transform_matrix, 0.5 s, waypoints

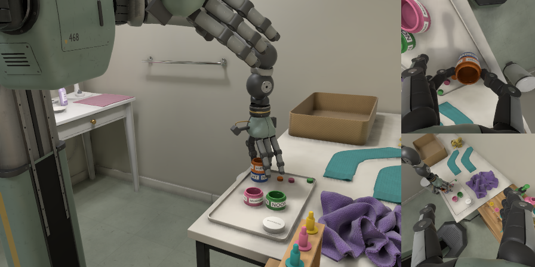R 498 -179 444, 50 56 -66, 68 -73 -10, 126, tips 0 -75 145, 23 74 147, 0 74 147, -23 74 147. L 519 215 62, 2 -1 -100, -60 80 -2, 44, tips 0 31 144, 23 -80 145, 0 -30 146, -23 -80 145. Camera 584 -709 473, -24 91 -33, 97 24 -4
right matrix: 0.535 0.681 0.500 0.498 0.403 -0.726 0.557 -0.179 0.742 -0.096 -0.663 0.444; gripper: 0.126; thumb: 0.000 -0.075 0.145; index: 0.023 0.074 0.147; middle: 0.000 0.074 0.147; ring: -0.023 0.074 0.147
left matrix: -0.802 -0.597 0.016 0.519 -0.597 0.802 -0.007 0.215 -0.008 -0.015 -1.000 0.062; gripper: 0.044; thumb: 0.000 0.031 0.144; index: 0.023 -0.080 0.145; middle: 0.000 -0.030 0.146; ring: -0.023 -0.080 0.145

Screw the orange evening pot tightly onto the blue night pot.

right matrix: 0.534 0.681 0.501 0.499 0.404 -0.726 0.557 -0.179 0.743 -0.095 -0.663 0.444
left matrix: -0.893 0.450 0.012 0.517 0.450 0.893 -0.007 0.215 -0.013 -0.001 -1.000 0.056; gripper: 0.029; thumb: 0.000 0.006 0.136; index: 0.023 -0.080 0.144; middle: 0.000 0.008 0.130; ring: -0.023 -0.080 0.144
